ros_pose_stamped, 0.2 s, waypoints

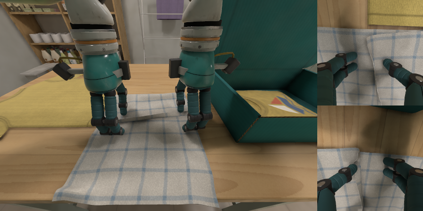R 377 -66 23, -7 -1 -100, -98 -18 8, 48, tips 0 -33 146, 12 32 147, -12 32 147. L 368 95 21, -8 0 -100, 100 -1 -8, 48, tips 0 33 145, 12 -32 147, -12 -32 147. Base. Head 0 40. Camera 193 0 210, 77 0 -64, 0 -100 0
right_pose: {position: {x: 0.3769, y: -0.0664, z: 0.0232}, orientation: {x: 0.767, y: -0.640, z: -0.024, w: 0.029}}
right_gripper: {position: 0.0480}
right_thumb: {thumb_x: 0.0000, thumb_y: -0.0330, thumb_z: 0.1456}
right_index: {index_x: 0.0115, index_y: 0.0321, index_z: 0.1467}
right_middle: {middle_x: -0.0115, middle_y: 0.0322, middle_z: 0.1468}
left_pose: {position: {x: 0.3675, y: 0.0946, z: 0.0206}, orientation: {x: -0.708, y: -0.705, z: 0.029, w: 0.029}}
left_gripper: {position: 0.0478}
left_thumb: {thumb_x: 0.0000, thumb_y: 0.0332, thumb_z: 0.1453}
left_index: {index_x: 0.0115, index_y: -0.0318, index_z: 0.1468}
left_middle: {middle_x: -0.0115, middle_y: -0.0317, middle_z: 0.1468}
base: {forward: 0.0000, left: 0.0000, turn_left: 0.000}
head: {pan: 0.000, tilt: 0.698}

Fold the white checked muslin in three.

right_pose: {position: {x: 0.3696, y: -0.0713, z: 0.0231}, orientation: {x: 0.776, y: -0.630, z: -0.030, w: 0.029}}
right_gripper: {position: 0.0486}
right_thumb: {thumb_x: 0.0000, thumb_y: -0.0329, thumb_z: 0.1456}
right_index: {index_x: 0.0115, index_y: 0.0322, index_z: 0.1467}
right_middle: {middle_x: -0.0115, middle_y: 0.0329, middle_z: 0.1468}
left_pose: {position: {x: 0.3599, y: 0.0951, z: 0.0206}, orientation: {x: -0.708, y: -0.705, z: 0.029, w: 0.030}}
left_thumb: {thumb_x: 0.0000, thumb_y: 0.0330, thumb_z: 0.1452}
left_index: {index_x: 0.0115, index_y: -0.0320, index_z: 0.1468}
left_middle: {middle_x: -0.0115, middle_y: -0.0318, middle_z: 0.1468}
